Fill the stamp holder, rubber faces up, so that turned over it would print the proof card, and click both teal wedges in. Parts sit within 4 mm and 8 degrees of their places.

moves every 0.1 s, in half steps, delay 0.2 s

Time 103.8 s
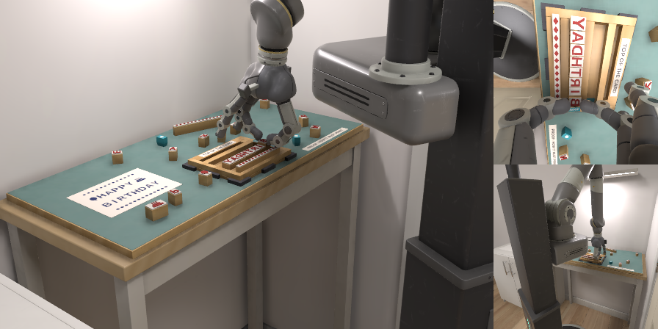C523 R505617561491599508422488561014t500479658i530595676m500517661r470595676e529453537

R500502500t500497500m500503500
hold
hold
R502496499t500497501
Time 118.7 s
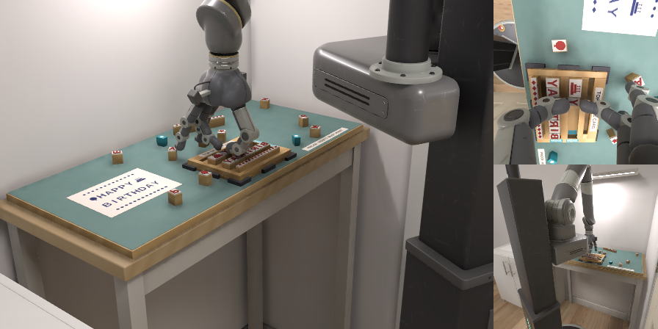C523 R484618549497600502422496562017t500477658i530597676m500518661r470595676e515456528

hold
R501494502
R500488500t500497500i500500499m500504500r500502499
R496480493i500514492r500515492
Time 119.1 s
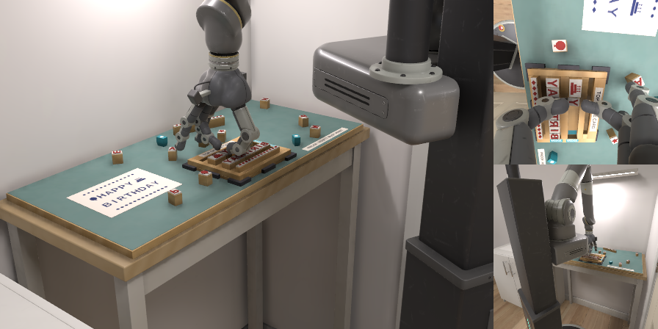C523 R484617549497600502422496562019t500477658i530596676m500519661r470595676e515456528

R489478478500502500500t500498500i500520488r500520489
R477480451500506500500i500520488r500517490
R463484425502508501500i500515489r500514490
R454492407502510501500i500510492r500511491
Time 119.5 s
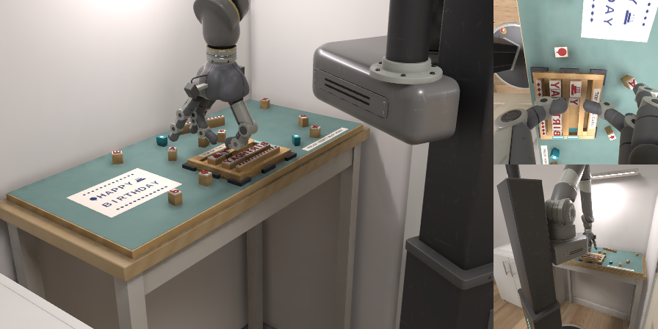C523 R482613546497600502423496563025t500475658i530611668m500523661r470610668e516453525

R449498398502510501500r500509493
R448500396502510501500i500505496
R451502398501510504500i500504496r500503498
R457506411501510504500i500502498
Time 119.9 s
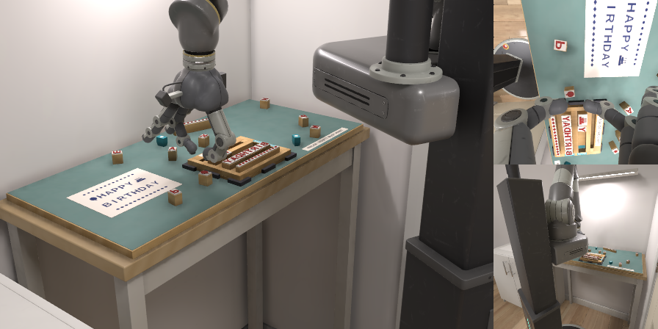C523 R472612526496600504427494569025t500474658i530622660m500523661r470623658e509451509

R466510429501508502500
R479514456
R490516480500502500500
R497512497
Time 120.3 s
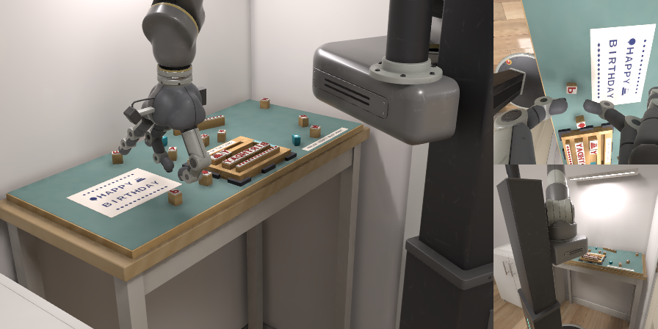C523 R463613508495600506432492573025t500474658i530624657m500523661r470625657e504453492

R500508500
hold
hold
hold
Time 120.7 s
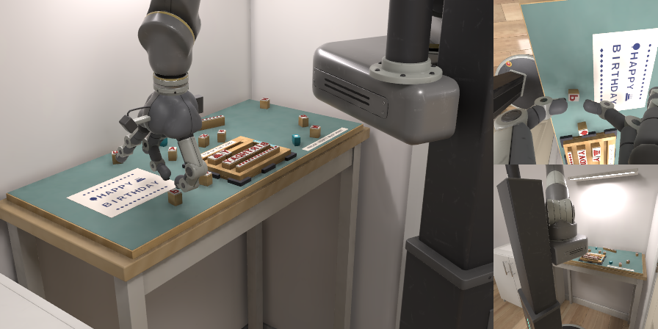C523 R462616506495600506433492574025t500474658i530624657m500523661r470625657e501455490

R504512501
R504522499
R502522499
R500518500t500504500m500495499
R502512499t500505500m500494499
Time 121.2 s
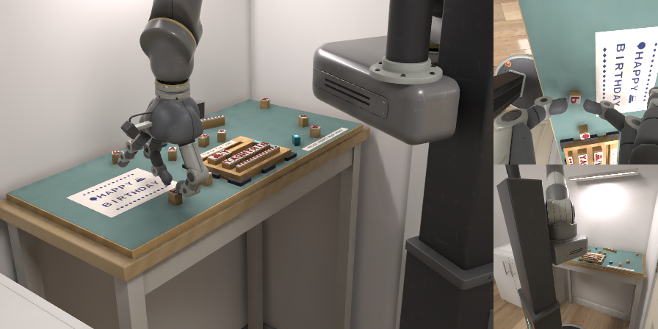C523 R462619506495600506433492574025t500474658i530624657m500523661r470625657e499457491

R502506499
Rt500504500m500495500
Rt500499500m500499500
Rt500500499i500498502m500496498r500498501
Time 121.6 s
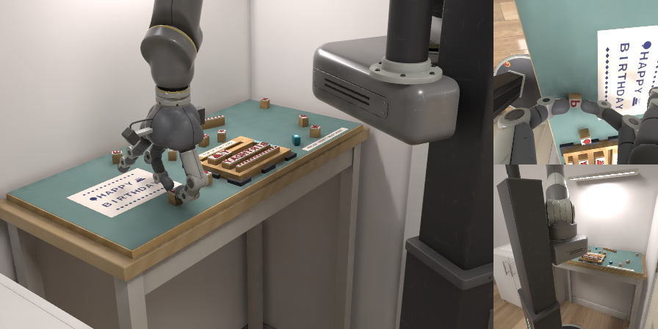C523 R462621506495600506433492574016t500478658i530624657m500518660r470625657e498459491

Rt500501498i500493506m500495497r500495504
Rt500503499m500495498r500494505
R500498500i500494505r500492506
R500494500i500494504r500492506
R500488500t500503499i500494504m500495498r500492506
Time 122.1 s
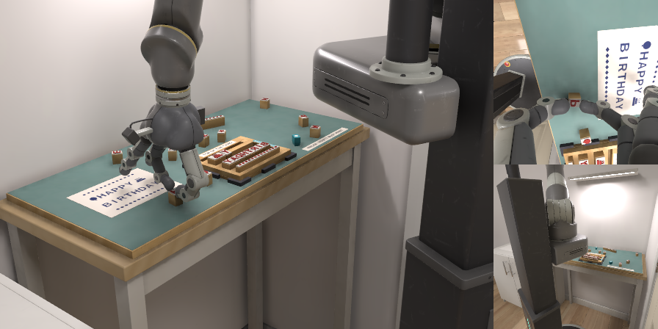C523 R463621506495600506433492574015t500478657i530619662m500517659r470620661e498459491

R501478502500502500500t500504499i500493505m500494498r500492505
R503464503500506500500t500505498i500492505m500493497r500492505
R505458509500516500500i500492505m500492497r500492505
R510462520500538500500i500492505r500492505
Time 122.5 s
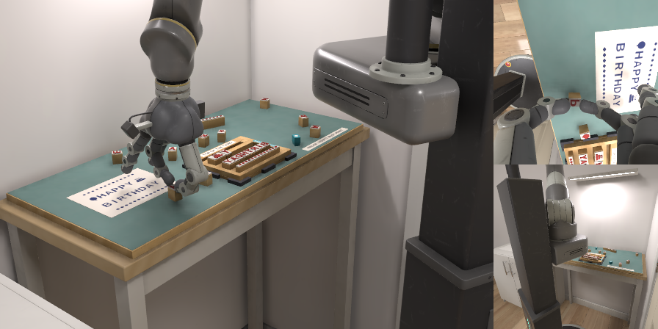C523 R463616507495600506434492575014t500479658i530610668m500517660r470608669e501455490

R515472531500558500500i500492505r500492505
R520486540502570499500
R523496543502578499500i500495502m500492496r500495502
R523500543502580499500
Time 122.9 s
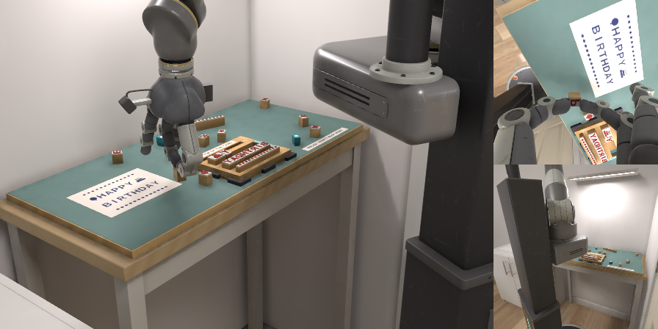C523 R465610512497600507462492592014t500479658i530602674m500516661r470600674e505452488

R524500545502582499500
R522500548502582499500i500497501r500498501
R522500546502580499500
R522500546502580499500
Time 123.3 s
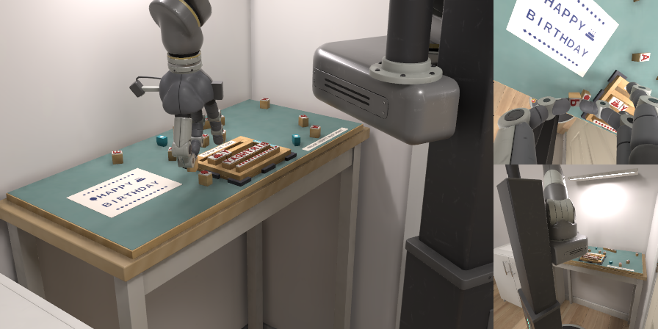C523 R471610522502600509523491597014t500479658i530598675m500516661r470596676e503453485

R524502545502580499500
R524500545502580499500
R524500545501580498500
R522500546501578498500
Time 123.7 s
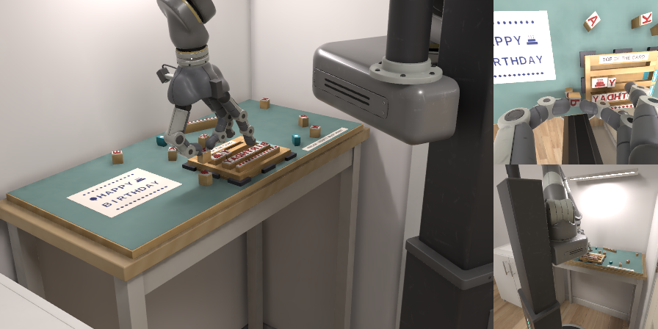C523 R476610531507600506576490565014t500479658i530595676m500516661r470595676e500456484

R522500548502580499500
R524500547502580499500
R524500547500580500500
R524502545499580498500
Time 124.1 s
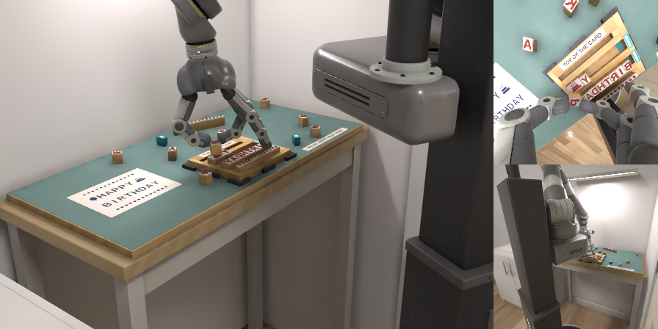C523 R482610543511599500599489501014t500479658i530595676m500516661r470595676e494463486

R523502543499576498500
R519504536500560500500
R514504525500544500500
R508504514500524500500
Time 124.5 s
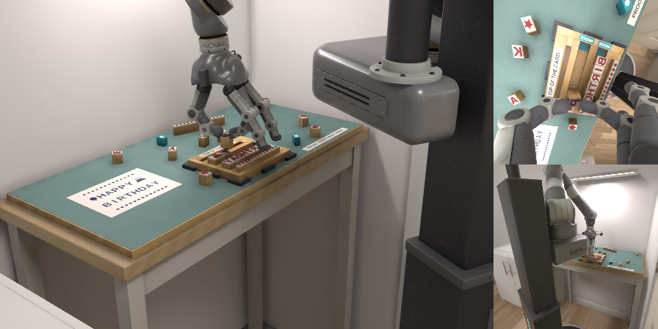C523 R486610551510599494587488452014t500479658i530595676m500516661r470595676e491467489

R504504505500508500500
hold
hold
hold
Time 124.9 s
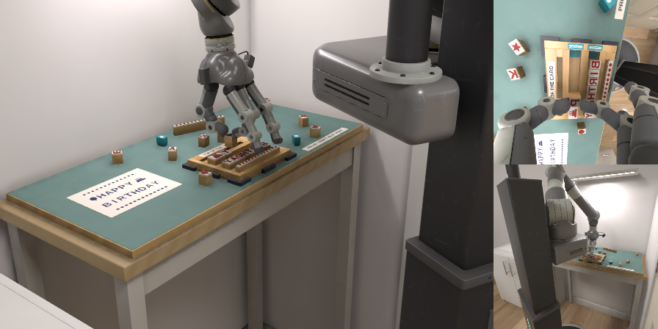C523 R487611554509599492578488439014t500479658i530595676m500516661r470595676e489470492

R500510500496500493500
R498522501490500488500
R499524502493500492500
R500518500
R501510498501500504500
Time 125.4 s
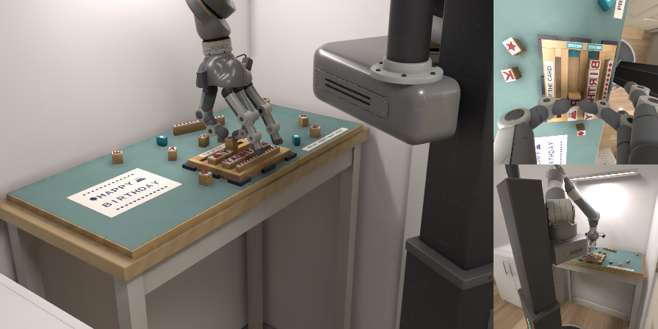C523 R487614554514598488577482439014t500479658i530595676m500516661r470595676e486475494

R499504498504500507500
R499504498507500508500
R501504496509500510500
R501506496507500508500
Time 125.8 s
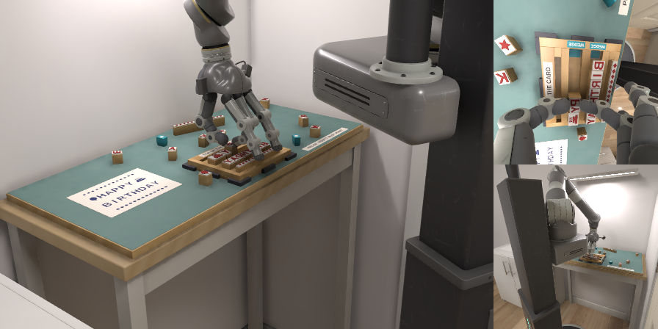C523 R487616553512599490578485439014t500479658i530595676m500516660r470595676e486474494

R501506496t500504498m500493496
R499506498t500501499m500498499
R500504500t500499500m500501500
R500502500t500498500m500502500
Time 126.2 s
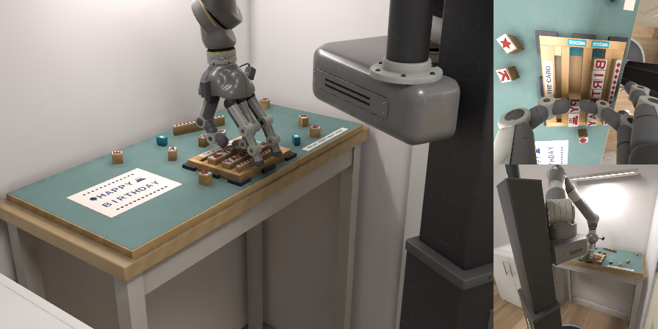C523 R487618553507600494578491438014t500479658i530595676m500516660r470595676e487473494

Rt500497500m500503500
Rt500499500i500512494m500504500r500512494
Ri500520489m500502500r500517491
Rt500501500i500520488r500517490
